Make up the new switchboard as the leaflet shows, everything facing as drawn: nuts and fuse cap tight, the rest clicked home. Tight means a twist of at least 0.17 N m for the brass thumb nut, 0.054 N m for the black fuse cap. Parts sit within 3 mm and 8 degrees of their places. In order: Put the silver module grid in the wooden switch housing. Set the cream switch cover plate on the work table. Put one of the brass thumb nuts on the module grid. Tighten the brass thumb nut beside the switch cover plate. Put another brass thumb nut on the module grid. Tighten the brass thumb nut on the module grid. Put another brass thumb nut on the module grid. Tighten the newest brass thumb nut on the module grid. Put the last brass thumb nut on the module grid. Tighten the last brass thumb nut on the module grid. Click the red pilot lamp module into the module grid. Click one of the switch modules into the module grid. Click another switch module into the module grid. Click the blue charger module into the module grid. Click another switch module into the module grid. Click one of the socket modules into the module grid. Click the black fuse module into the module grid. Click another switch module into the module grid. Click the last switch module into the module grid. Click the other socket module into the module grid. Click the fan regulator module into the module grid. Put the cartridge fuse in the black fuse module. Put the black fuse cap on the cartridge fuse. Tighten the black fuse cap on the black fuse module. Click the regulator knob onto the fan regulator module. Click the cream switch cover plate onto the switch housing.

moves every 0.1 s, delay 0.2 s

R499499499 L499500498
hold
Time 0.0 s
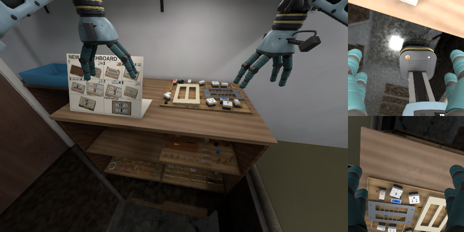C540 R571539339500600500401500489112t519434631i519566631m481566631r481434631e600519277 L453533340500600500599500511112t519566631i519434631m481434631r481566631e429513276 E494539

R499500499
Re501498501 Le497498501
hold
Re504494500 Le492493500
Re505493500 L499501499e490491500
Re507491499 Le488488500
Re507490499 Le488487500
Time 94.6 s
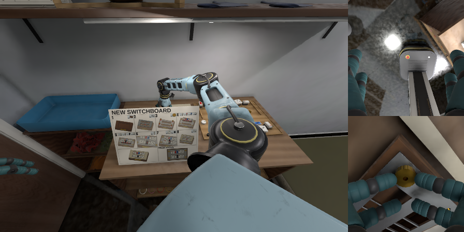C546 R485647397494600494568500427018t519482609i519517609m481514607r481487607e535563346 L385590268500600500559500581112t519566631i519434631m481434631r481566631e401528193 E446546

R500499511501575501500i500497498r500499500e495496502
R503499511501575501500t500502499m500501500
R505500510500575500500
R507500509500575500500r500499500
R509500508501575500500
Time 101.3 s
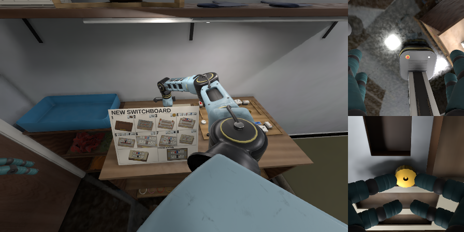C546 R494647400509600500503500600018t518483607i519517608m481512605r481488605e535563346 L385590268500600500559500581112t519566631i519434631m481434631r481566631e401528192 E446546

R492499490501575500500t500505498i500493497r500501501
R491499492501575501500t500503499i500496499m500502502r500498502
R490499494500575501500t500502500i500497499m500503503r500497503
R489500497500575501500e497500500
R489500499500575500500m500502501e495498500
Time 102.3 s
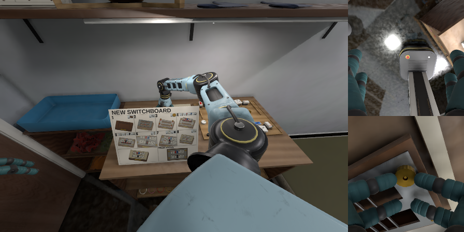C546 R486647396496600493587500451018t518483609i519517609m481513607r481487607e535563346 L385590268500600500559500581112t519566631i519434631m481434631r481566631e401528193 E446546

R498499510500575500500
R500500511500575500500i500497498m500499499r500500499
R502500511501575500500t500503499r500501499
R504500511501575500500i500496498e494496500
R507499509501575501500
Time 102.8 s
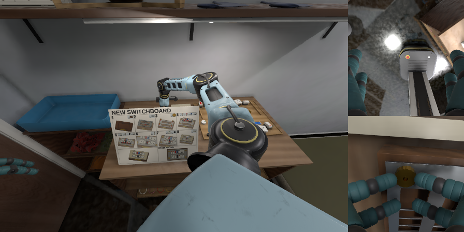C546 R484647400492600500503500400018t518483609i519517609m481515608r481486608e535563346 L385590268500600500559500581112t519566631i519434631m481434631r481566631e401528192 E446546

R509499508501575501500
R511499506501575501500t500502499
R512500504500575500500i500497498
R513500502500575500500i500497499
R513500500500574500500t500501500m500501501r500499501
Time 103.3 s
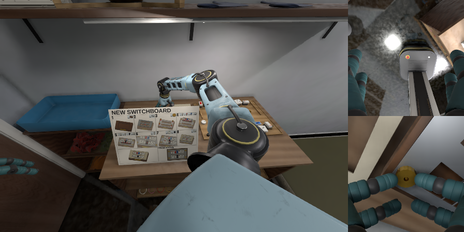C546 R486647405495600508416500445017t518484608i519517609m481514607r481486607e534561346 L385590268500600500559500581112t519566631i519434631m481434631r481566631e401528193 E446546

R511499498501564500500
R509499497501551500500
R506499497501532500500
hold
Ri500497499
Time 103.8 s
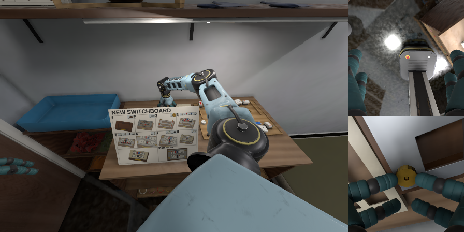C546 R490647405503600508406500535018t518484609i519518609m481514608r481486608e533561346 L385590268500600500559500581112t519566631i519434631m481434631r481566631e401528193 E446546

hold
R501500499
hold
R501500499500498500500t500501500i500499499
R500500499500495500500t500499500i500499500
R499500500500488500500t500498500i500502500m500502500r500498500
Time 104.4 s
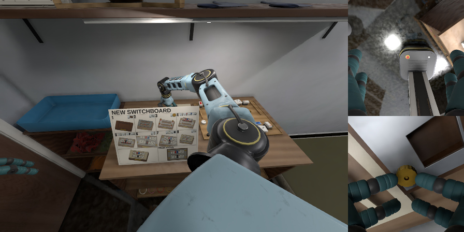C546 R491647405505600508413500549018t518484609i519518609m481515608r481486608e534561347 L385590268500600500559500581112t519566631i519434631m481434631r481566631e401528193 E446546

R497499501500478500500t500495500i500504500m500505500r500495500
R495499501500464500500t500493500i500506500m500508500r500492500
R492498500500448500500i500506500m500507501r500493501e497498500
R490498498500436500500t500497500i500503500r500495501e498499500
R488498496500429500500i500500499
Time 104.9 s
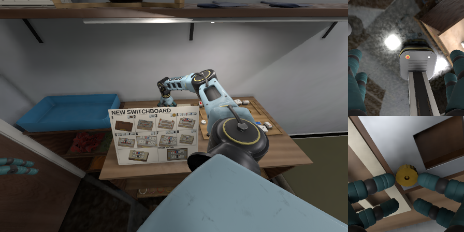C546 R490647406503600508405501530026t518479609i519521609m481518608r481482608e533561346 L385590268500600500559500581112t519566631i519434631m481434631r481566631e401528192 E446546

R488498494500426500500i500499500
R489499492500425500500
R492499491500425500500
R494499489500425500500
R496499488500425500500
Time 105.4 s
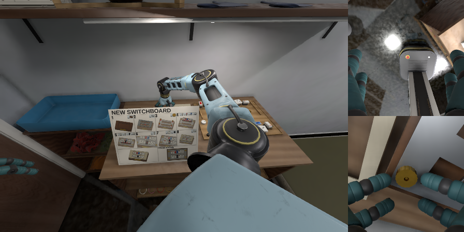C546 R486647405496600507419501441031t518476609i519524609m481523609r481477609e534561346 L385590268500600500559500581112t519566631i519434631m481434631r481566631e401528192 E446546

R498499486500425500500
R500499486500425500500
R502499487499425500500
R505499487499425500500
R507499489500425500500
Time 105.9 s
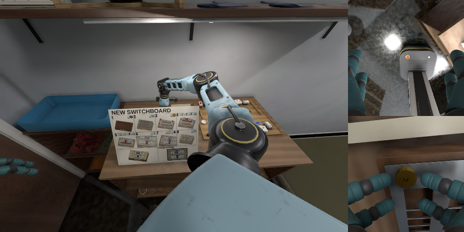C546 R484647400492600500509501400031t518476609i519524609m481523609r481477609e535563346 L385590268500600500559500581112t519566631i519434631m481434631r481566631e401528192 E446546

R509499490500425500500
R511499492500425500500e498499500
R512499494500425500500e496497501
R512498497500425500500e496498501
R512498499500425500500
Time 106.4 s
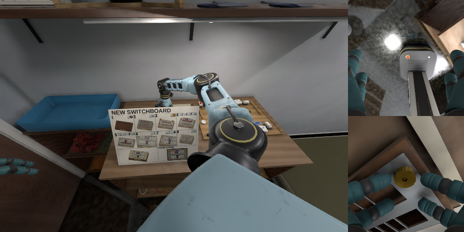C546 R487647396496600493590500456031t518476609i519524609m481523609r481477609e535564346 L385590268500600500559500581112t519566631i519434631m481434631r481566631e401528192 E446546

R512499502500425499500
R511499504500426499500
R510499506500426499500
R508499508500425499500
R506499509499425500500
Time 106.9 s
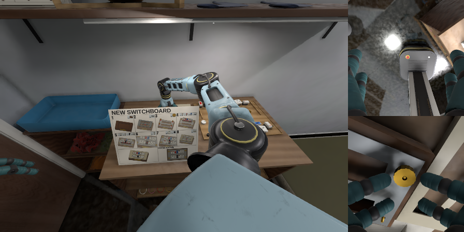C546 R491647396505600493584500554031t518476609i519524609m481523609r481477609e535563346 L385590268500600500559500581112t519566631i519434631m481434631r481566631e401528192 E446546

R504499510499425500500
R502499511500425500500
R499499510500431500500
R498499508501442500500
R498499505500459499500
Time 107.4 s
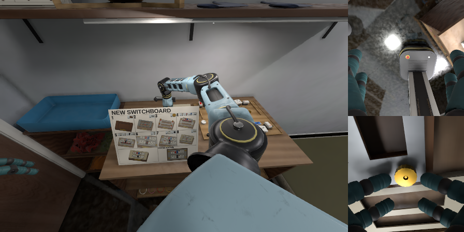C546 R494647401508600501487500599031t518476609i519524609m481523609r481477609e535564346 L385590268500600500559500581112t519566631i519434631m481434631r481566631e401528192 E446546

R499499502500476499500
hold
hold
hold
hold
